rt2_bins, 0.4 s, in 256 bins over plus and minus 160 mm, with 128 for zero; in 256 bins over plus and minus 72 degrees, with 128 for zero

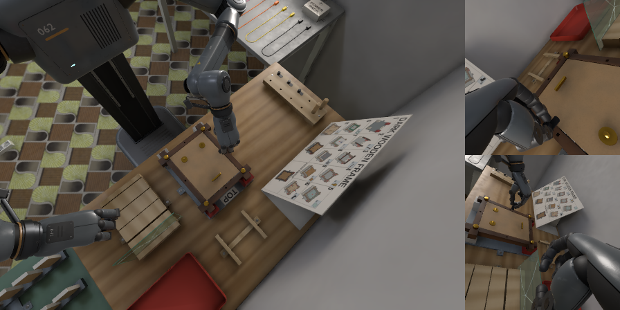R 541 -259 247, 1 1 -100, 49 87 1, 9, tips 17 28 108, 25 64 109, 6 44 75, -13 40 66. L 542 126 104, 1 1 -100, -93 37 -1, 0, tips 17 -37 124, 25 -60 125, 6 -45 122, -14 -43 57. Base. Camera 751 -66 805, -22 26 -94, 68 73 4

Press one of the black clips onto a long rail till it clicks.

0 128 128 128 128 128 128 232 128 128 128 128 128 128 128 128 128 128 128 128 126 128 126 127 127 130 255 128 128 128 128 128 128 128 128 128 128 128 128 128 128 128
